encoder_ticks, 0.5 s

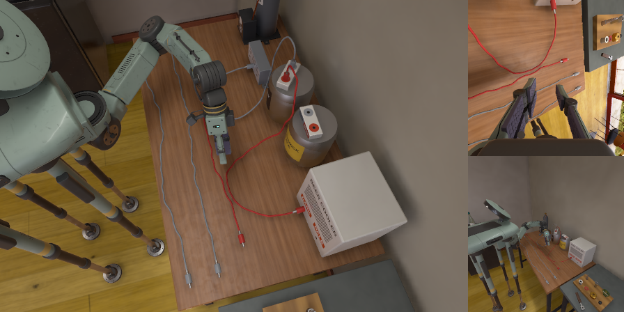R joints -30 100 61 119 -121 -82 -64, 498 -298 212, -18 -45 -88, -50 -73 47, 36. Torso joints 556. Base. Camera 279 -676 1100, 24 36 -90, 82 -57 -1
1710,3185,2739,3405,666,1118,1319,36,556,0,0,2048

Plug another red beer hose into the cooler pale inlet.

1952,3200,2819,3339,774,1076,1658,36,555,0,0,2048
